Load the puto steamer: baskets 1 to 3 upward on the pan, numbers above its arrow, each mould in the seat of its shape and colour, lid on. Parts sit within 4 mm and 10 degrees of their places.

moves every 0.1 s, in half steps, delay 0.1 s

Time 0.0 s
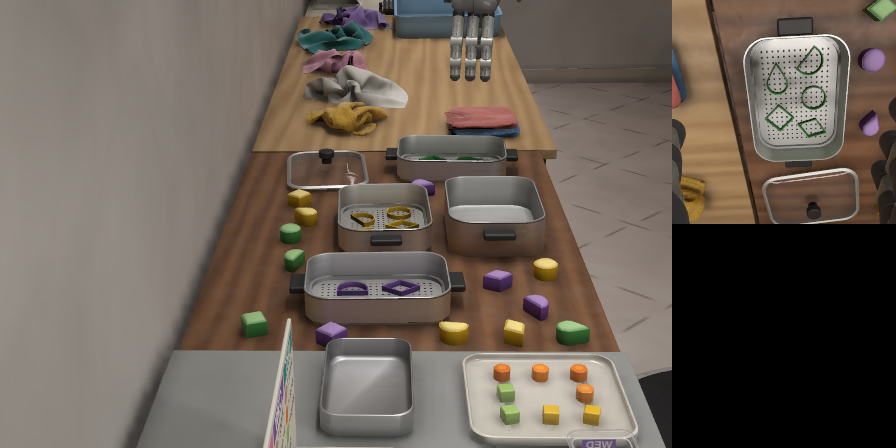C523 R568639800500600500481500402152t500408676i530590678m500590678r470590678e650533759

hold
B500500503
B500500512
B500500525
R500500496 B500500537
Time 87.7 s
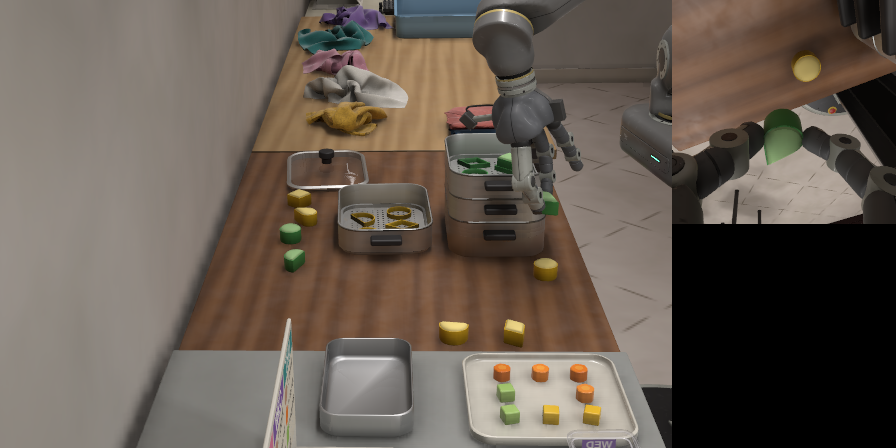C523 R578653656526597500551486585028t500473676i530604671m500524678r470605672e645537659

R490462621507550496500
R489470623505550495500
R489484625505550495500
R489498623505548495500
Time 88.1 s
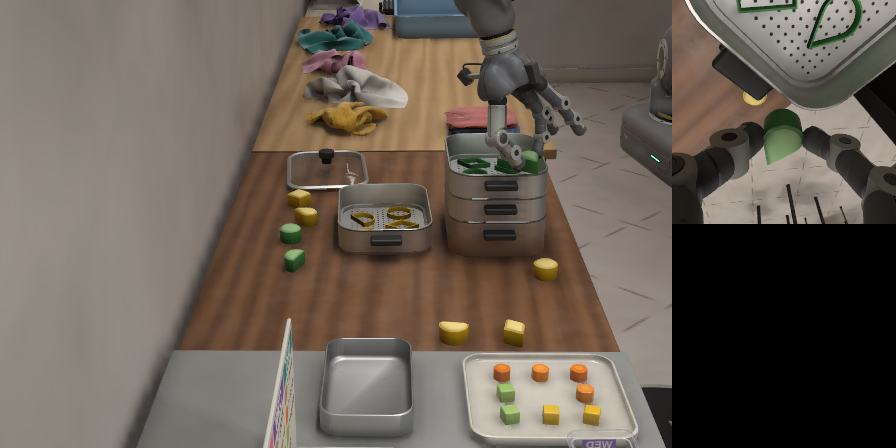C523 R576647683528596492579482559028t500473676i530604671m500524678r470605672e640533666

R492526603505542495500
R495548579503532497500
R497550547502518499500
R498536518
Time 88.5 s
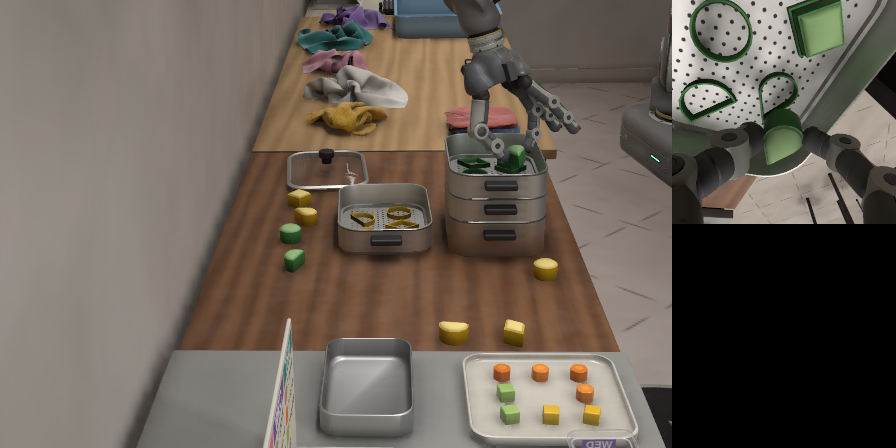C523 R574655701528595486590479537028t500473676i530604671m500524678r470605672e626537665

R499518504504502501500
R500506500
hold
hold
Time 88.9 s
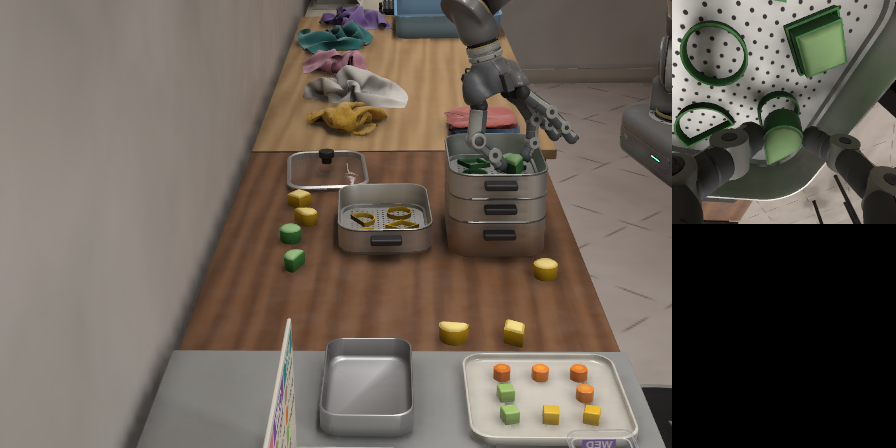C523 R574657701528595487591478536028t500473676i530604671m500524678r470605672e625539663

R500508498
R502518499t500504499i500502500m500495499r500501499
R502520499t500503499i500503498r500503498
R500518500i500504498m500496499r500505497
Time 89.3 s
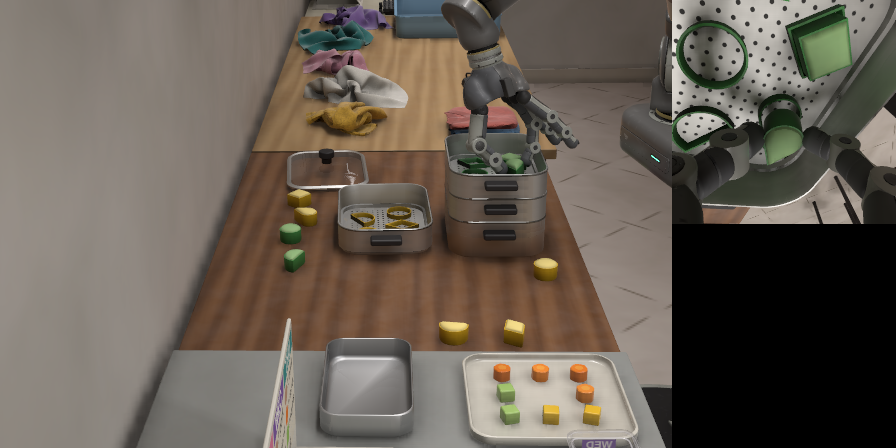C523 R575661701528595488591478536029t500473676i530606670m500525678r470605671e623540662

R500512500500500502500i500505497r500506497
R500508500t500502499i500503498m500497499r500503498
R500504500t500501500i500498501m500499500r500498501
R500504502t500499500i500496502m500501500r500496502
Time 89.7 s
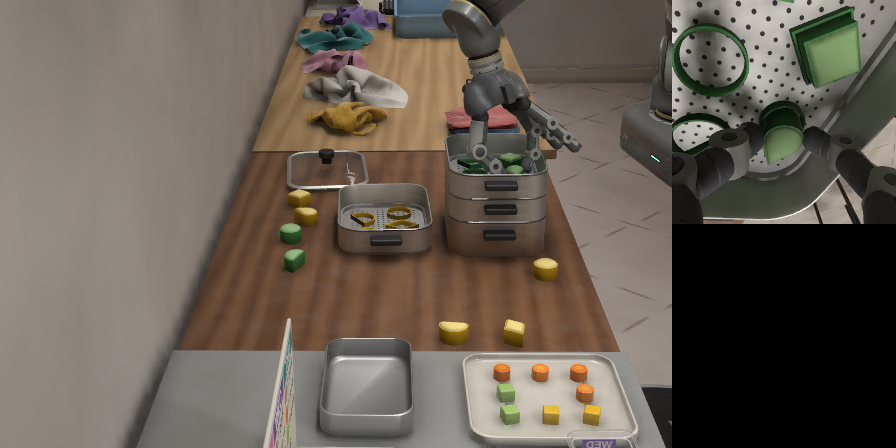C523 R575663701527595487591479536029t500472676i530609668m500525679r470609669e622541662

Rt500498500m500502500
R500500500t500496500m500503500
hold
Rt500498500
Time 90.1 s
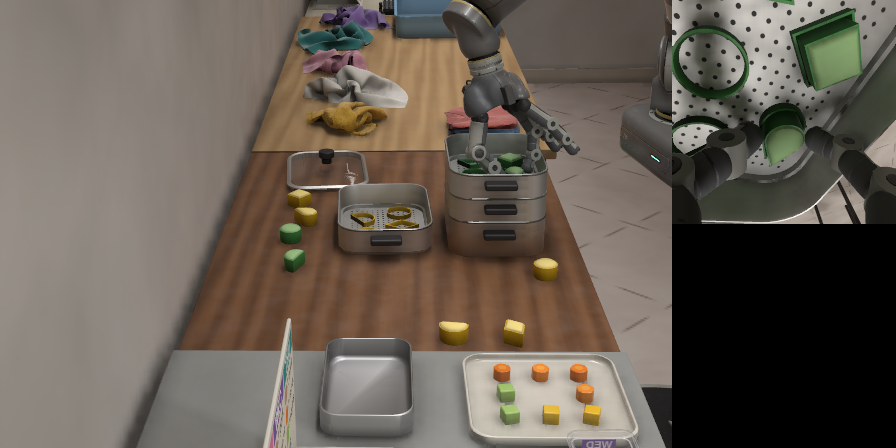C523 R575663701527596487591479536036t500469676i530607670m500528679r470607670e622541662

R500496500i500506497r500505497
R501480504i500511493r500511492
R505460515500498500500i500513491r500513490
R512440546501496502500i500510492m500500499r500511492
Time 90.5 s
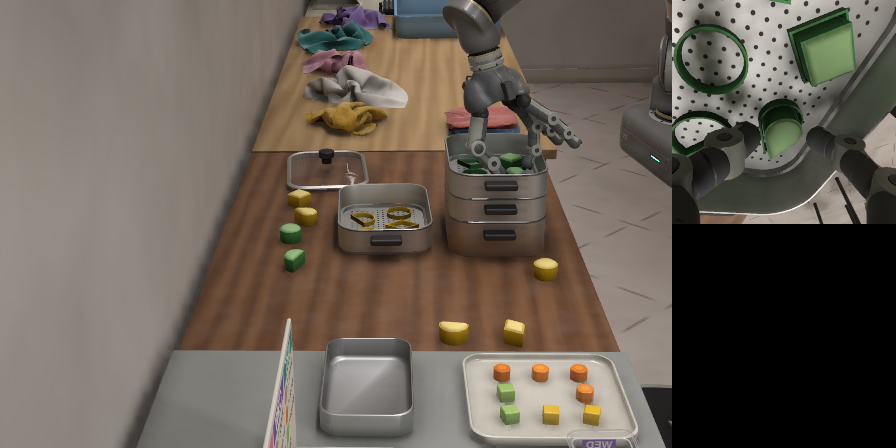C523 R575657704526596488591480537037t500469676i530619662m500529679r470618662e625539664

R519430575501494504500i500507494m500501499r500507495
R529440595503492505500i500504496r500504497
R532458608505492505500i500503498e524468555
R531478612504492507500r500501499e511474556
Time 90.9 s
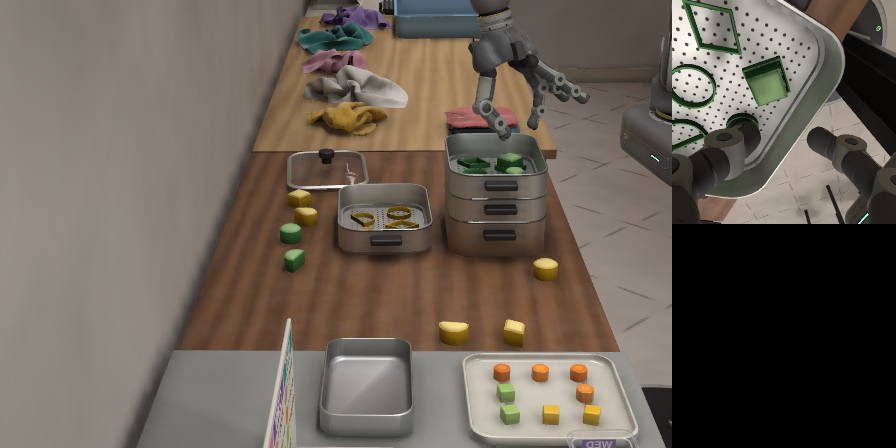C523 R581645725522597491590484541037t500469676i530624657m500529678r470624658e633530676

R532494615504492507500e499482555
R533512611505492505500e488486557
R531528604505492505500e486486567
R522540581505494505500
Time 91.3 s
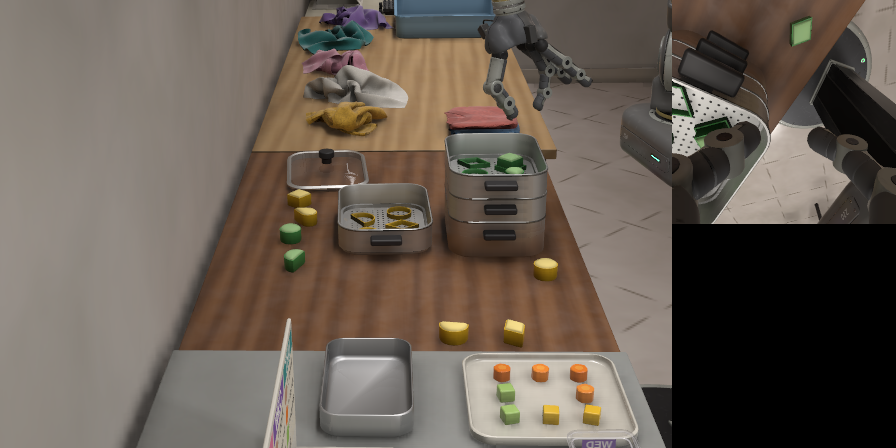C523 R588649749517598494588488546038t500469676i530625657m500530678r470624657e632526691

R514548555503496503500e454510520
R510554537503496503500e430524491
R509560533e421532485
R507574522e422534500
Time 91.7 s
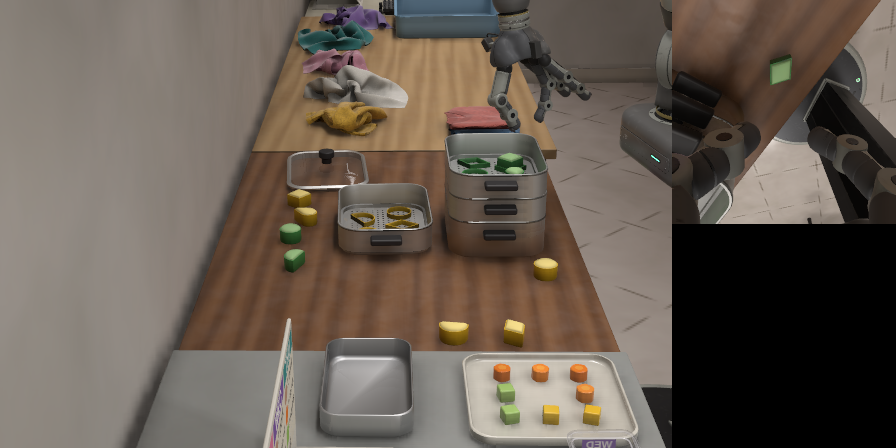C523 R590662757516599495587488548038t500469676i530624657m500530678r470624657e618530693

R504584511e427534511
R501584504e433534515
R500576500e441530515
R500556498501498502500
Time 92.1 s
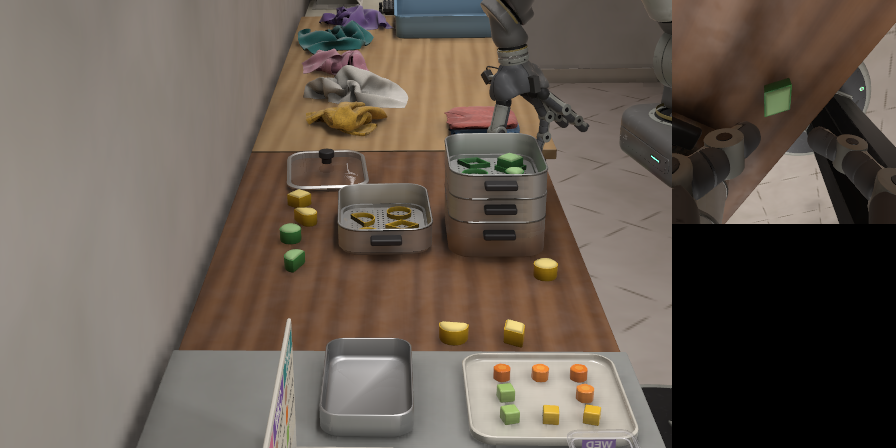C523 R590678758516599495587488548038t500469676i530624657m500530678r470624657e602539696

R500536498
R502516500
hold
hold
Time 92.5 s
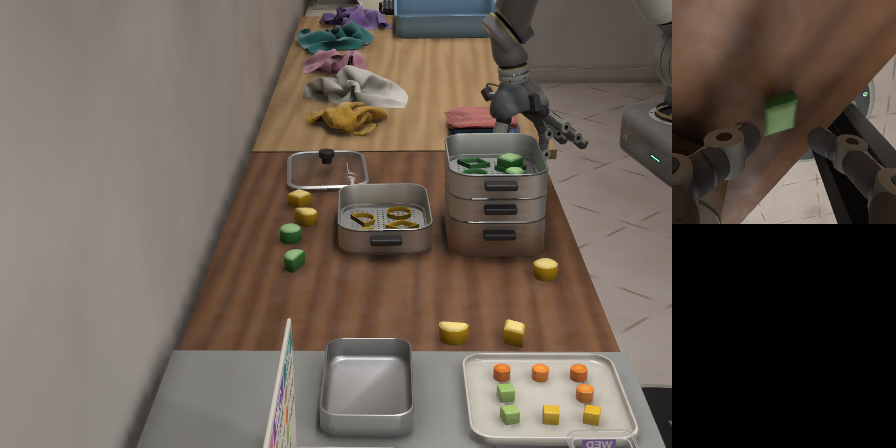C523 R590682758516599496586488549038t500469676i530624657m500530678r470624657e598540698

hold
R498514500
R499526498502502500500t500501500
R500532500t500504499i500498502m500495499r500498502
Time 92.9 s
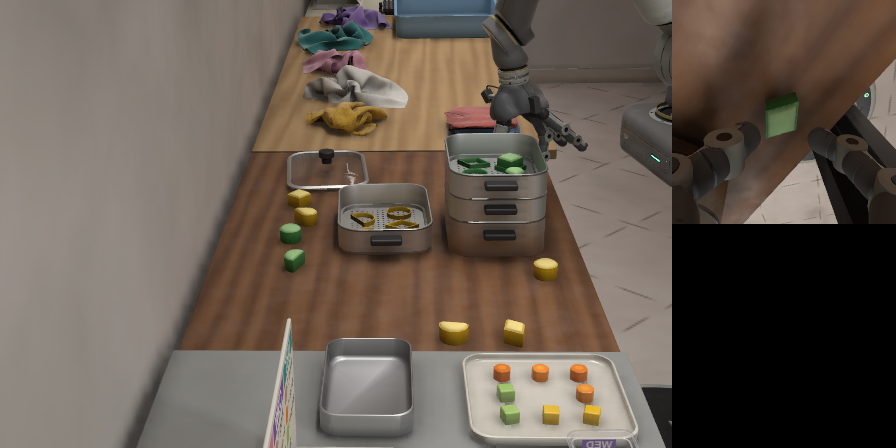C523 R590686758515599496587488548037t500469676i530624657m500529678r470624657e596542698

R502530500t500504500i500500499m500497500r500500499
R500522500t500505500m500490501
R500514500t500505500i500501499m500496501r500501499
R500506500t500505500m500495500
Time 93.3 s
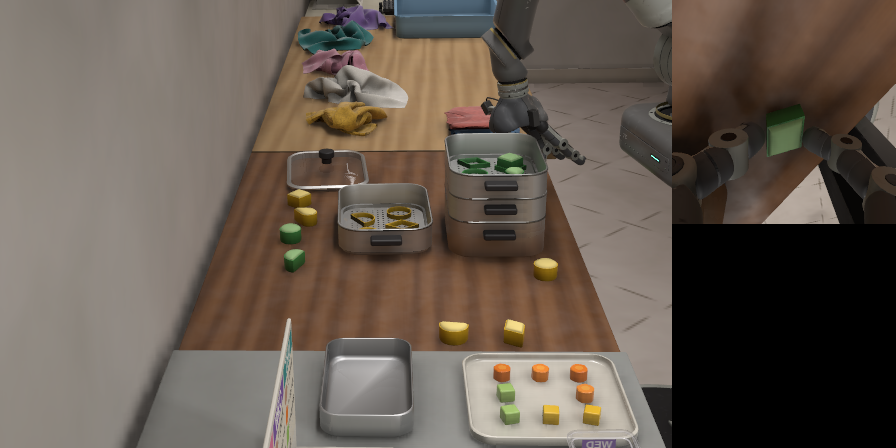C523 R590691758515599496587488548027t500473676i530621661m500523679r470621661e592545700

Rt500502499m500497498
Rt500503498i500500499m500492497r500499500
Ri500496503r500496503
R500498500t500504499i500495504r500495504
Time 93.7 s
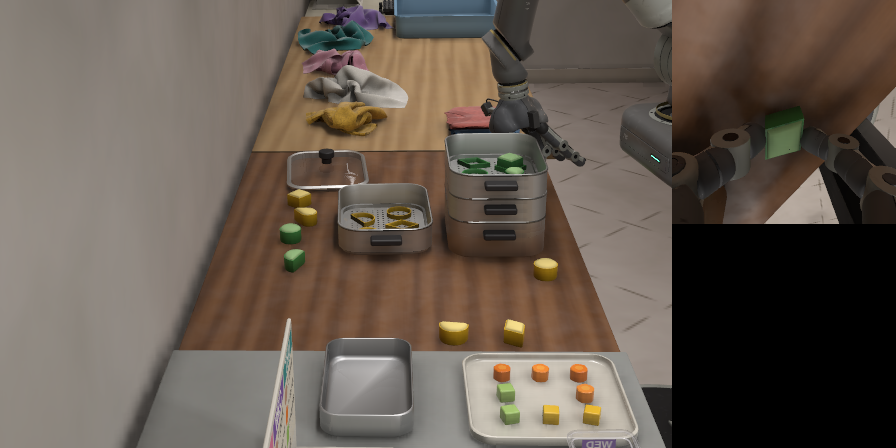C523 R590691758515599497587488548025t500474675i530618663m500522678r470617663e592545700

R500482500i500497502r500497502
R500460500
R502440500i500501499r500501499
R500424498500498500500
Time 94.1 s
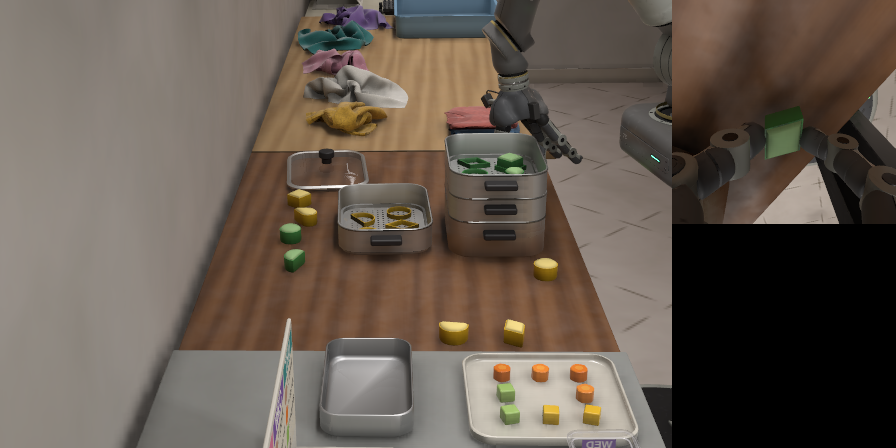C523 R590683758515599497587489548025t500474676i530610669m500522678r470610669e599540697

R495410495500494498500
R492400490500488498500
R484406482501480496500e598454495
R477418474501472494500e604454523
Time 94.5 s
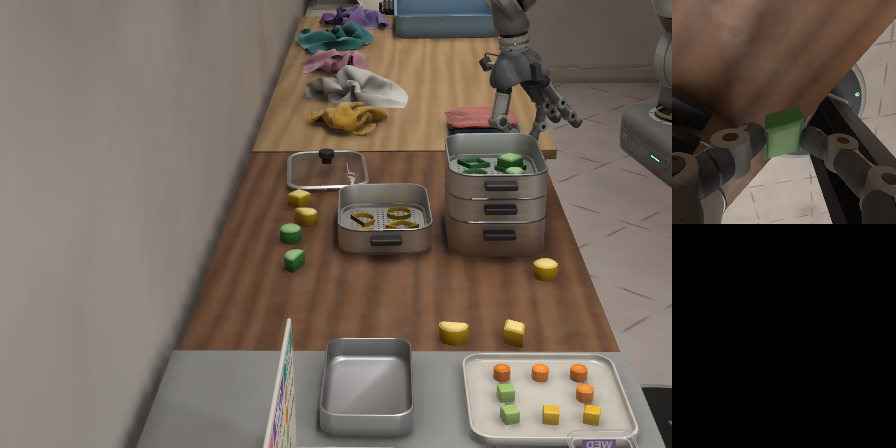C523 R587660755516599500580487558025t500474676i530610669m500522678r470609669e619530693

R471428468503464495500e605458550
R460436453506450493500e595466566
R448448440506436493500e566482553
R442470435508430494500
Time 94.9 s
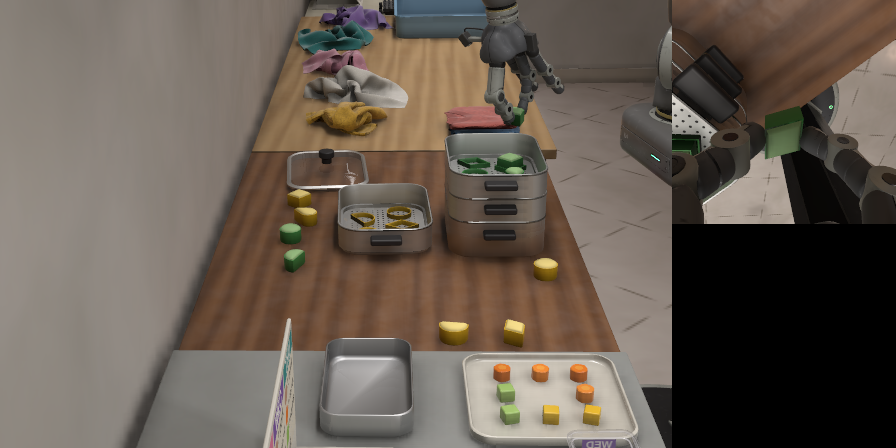C523 R580648746518598509555482581025t500474676i530610669m500522678r470609669e640522705

R442490433510428494500
R445506431509428496500
R447522436508432500500
R452536443508438502500
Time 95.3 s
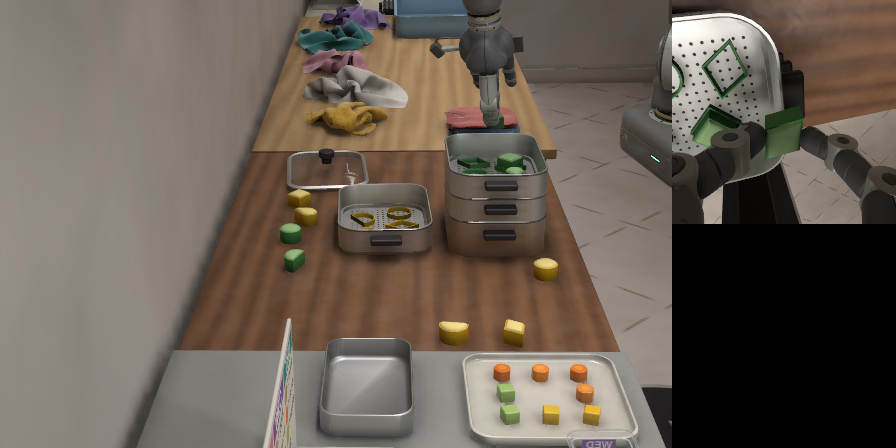C523 R566650730510596527499473596025t500474676i530610669m500522678r470609669e637524697

R460544451506446501500
R474538469504466501500
R489528487501484502500
R497516495
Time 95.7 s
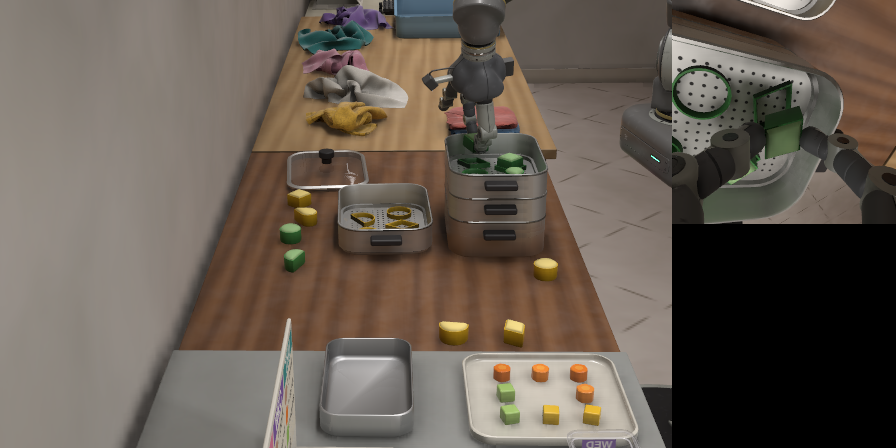C523 R561657724504595531477470593025t500474676i530610669m500522678r470609669e632527689

R500504500
hold
hold
R500508502i500504497m500494499r500504497
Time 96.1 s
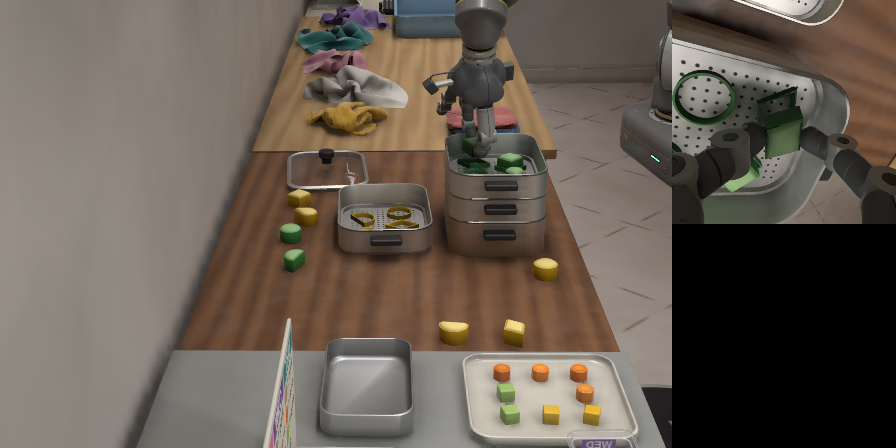C523 R561657724503595531477471593025t500474676i530610669m500522678r470609669e632527689

R500518502t500504499m500495499r500505497
R500520500498500500500t500503499i500506496m500496499r500506496
R500516500i500507495r500506496
R500512500i500507495m500496499r500504497
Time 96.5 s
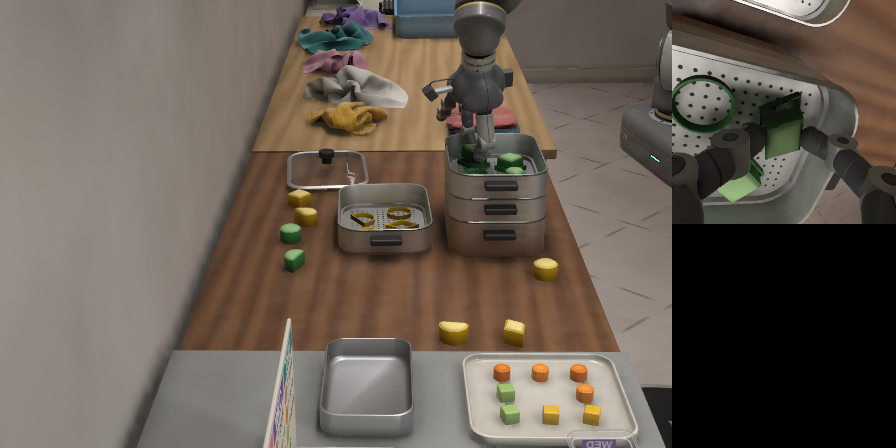C523 R561661724503595530477471593026t500474676i530613667m500523678r470614666e629528687

R500508500t500502499i500503497m500497499
R500506500t500501500i500498501m500499500r500499500
R500504500t500499500i500496503m500501500r500498502
Rt500498500m500502500
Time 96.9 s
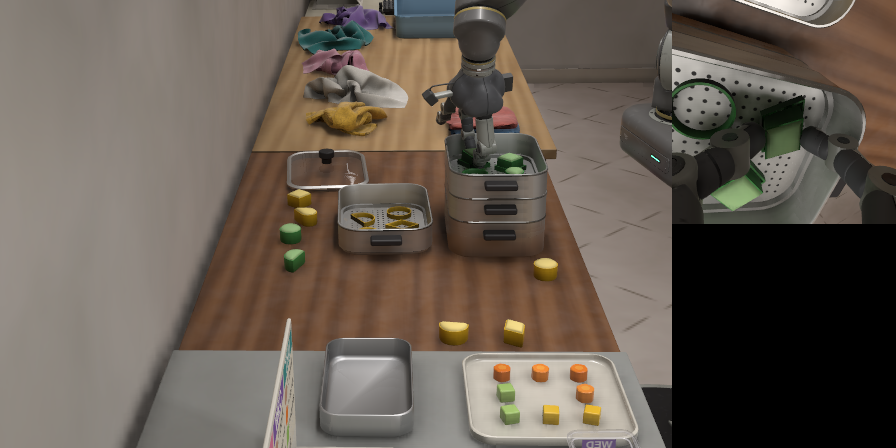C523 R561663724503595530477471593027t500473676i530609669m500524679r470614665e628528686

Rt500497500m500502500r500499501
Rr500499501
Rt500499500m500501500
Ri500501499
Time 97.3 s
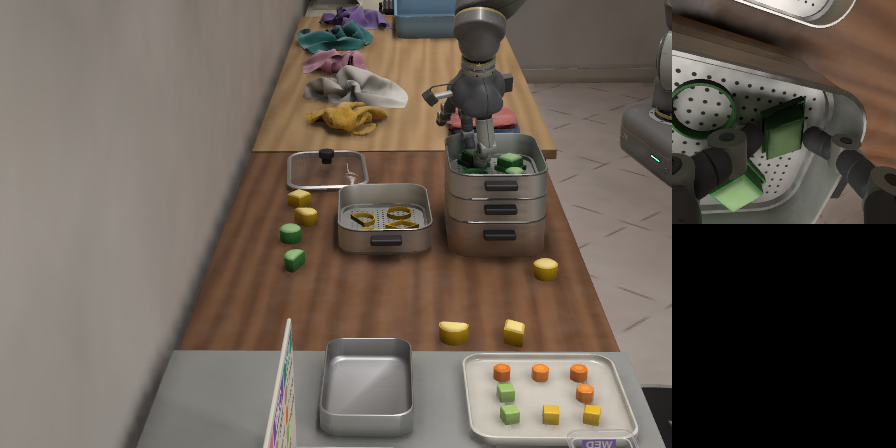C523 R561663724503595530477471593032t500471676i530610669m500526679r470614666e628528686

hold
hold
R500478500
R495454497500498500500t500499500m500502500
